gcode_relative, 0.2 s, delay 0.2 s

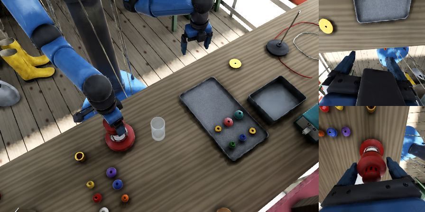R 555 5 150, 0 0 -100, -92 -38 0, 83. L 308 413 142, 0 0 -100, 0 -100 0, 94. Base. Camera 931 72 878, -47 13 -87, 30 95 -2

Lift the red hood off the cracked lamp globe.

T1 G91 G1 X0.0 Y-0.5 Z0.7 A0.0 B-0.1 C-23.9 S82.8
